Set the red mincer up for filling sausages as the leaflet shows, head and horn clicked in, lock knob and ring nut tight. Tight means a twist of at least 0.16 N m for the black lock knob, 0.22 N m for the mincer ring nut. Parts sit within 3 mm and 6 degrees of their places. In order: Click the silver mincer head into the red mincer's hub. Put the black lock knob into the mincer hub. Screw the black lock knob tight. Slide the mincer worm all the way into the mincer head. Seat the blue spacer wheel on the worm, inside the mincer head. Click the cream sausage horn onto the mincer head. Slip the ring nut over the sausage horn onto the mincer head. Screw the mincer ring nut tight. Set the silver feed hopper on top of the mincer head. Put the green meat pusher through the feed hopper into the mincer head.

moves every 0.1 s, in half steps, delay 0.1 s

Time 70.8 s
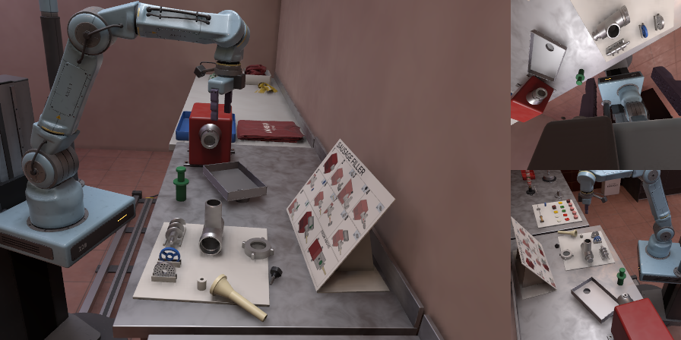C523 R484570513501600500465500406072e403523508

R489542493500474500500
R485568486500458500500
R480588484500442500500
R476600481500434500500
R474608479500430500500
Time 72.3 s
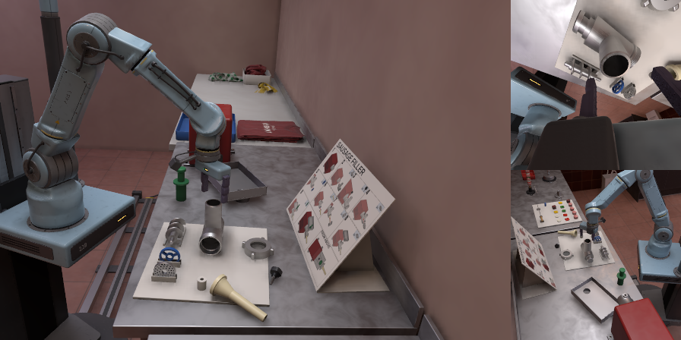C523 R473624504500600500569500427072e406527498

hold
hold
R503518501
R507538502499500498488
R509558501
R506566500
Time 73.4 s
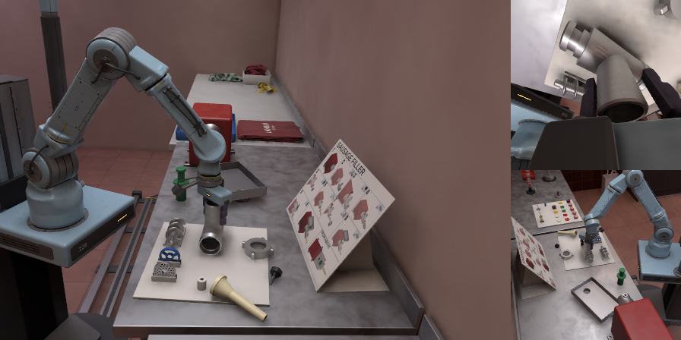C523 R475643503500600499569499427060e418534495

hold
R500500500
R500500500500500500460
R500500500500500500460
R500500500500500500460
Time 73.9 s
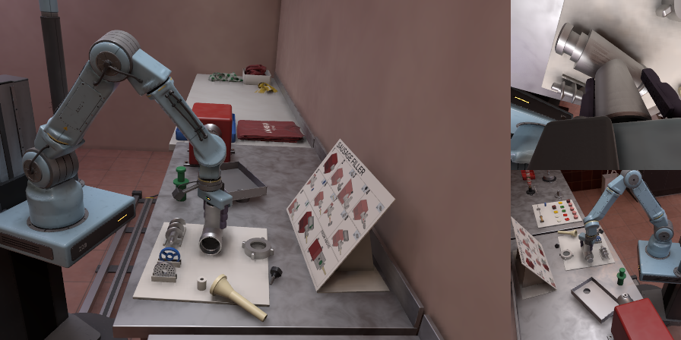C523 R475645503500600499569499427050e419535494

R500500500500500500460
R500500500500500500490
R500500500500500500490
R500500500500500500490
hold
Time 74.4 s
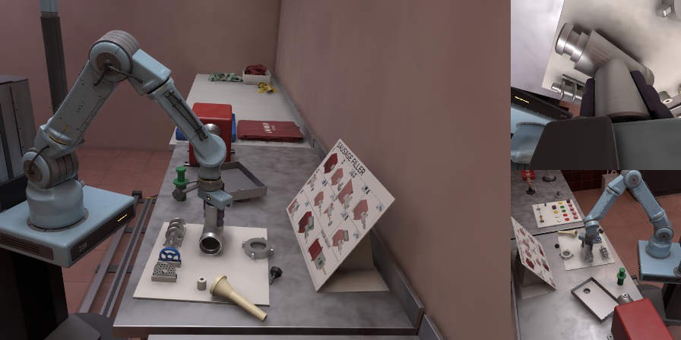C523 R475645503500600500569499427045e419535494

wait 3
R500478500
R499456504
R496442527
R494438555
R491450584499498498500
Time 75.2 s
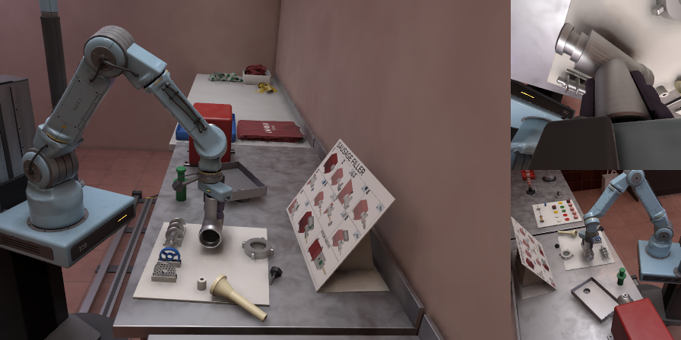C523 R475638505500600500568500427045e415532496

R488464601499496498500
R484474607500496500500
R485474605
R486474606502498499500e498496537
R487474608
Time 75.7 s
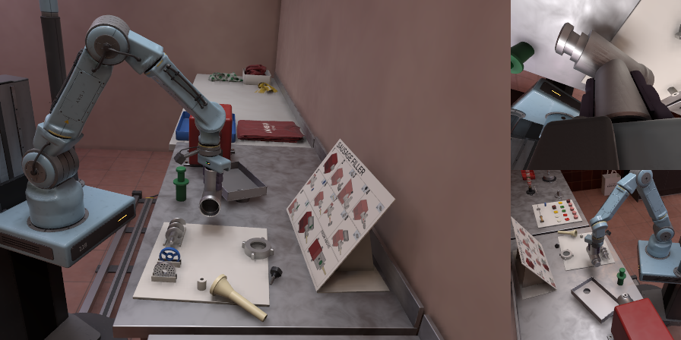C523 R471629531500600500570500429045e412528509

R485474605499496498500
R485472605499496498500
R485474605500496500500
R487474604
R485474605500498500500
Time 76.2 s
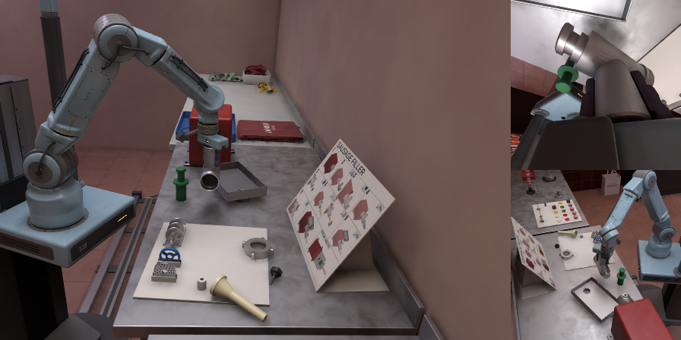C523 R468623561500600500572500431045e413528520

R485474605
R488478601501498497500
R490482594501496497500
R493490572
R497494546500500500500
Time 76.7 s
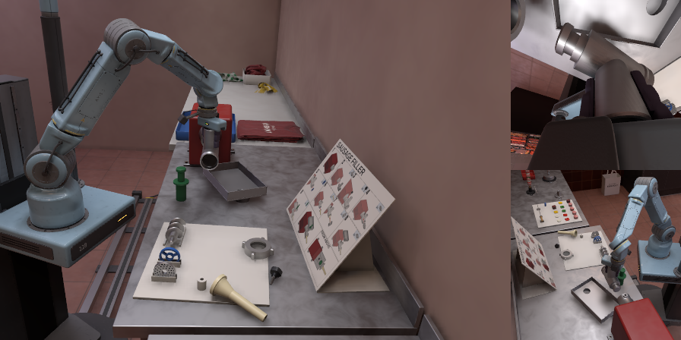C523 R464618591500600500574501433045e417533536

R499494522
R501494508
hold
hold
hold
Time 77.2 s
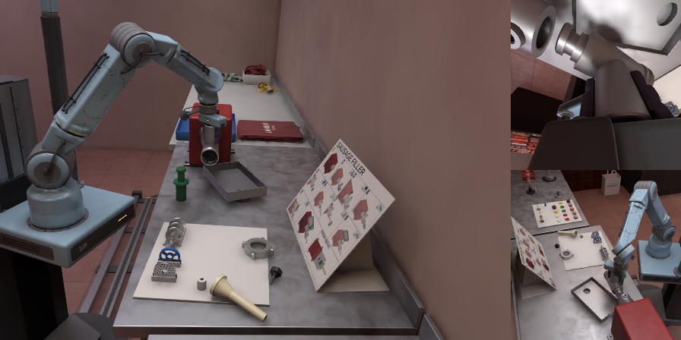C523 R464618596499600500574501432045e418534537

R491496510499500498500
R486496522
R489496529
R496496531
R498496537501500497500
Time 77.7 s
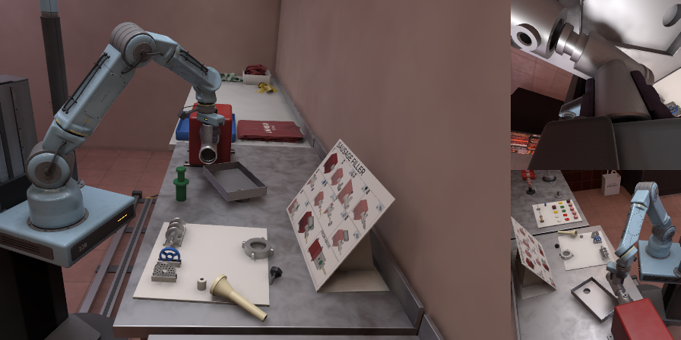C523 R462618601500600500574500432045e418535541

R498496543501500497500
R499502551
R499508534
R499510528
R499514534
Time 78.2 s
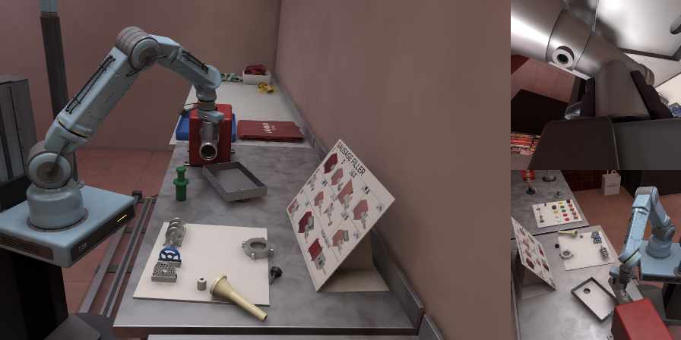C523 R462618608500600499573500431045e419537546

R498516532
R496514527
R494508513
R492502503
R494496494
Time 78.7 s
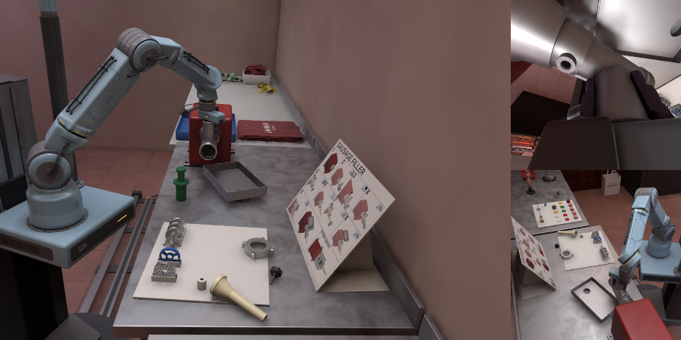C523 R463619609501600501572500430045e419537546

R492492490
R492492490
R492492490
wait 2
R499492496500500500500
hold
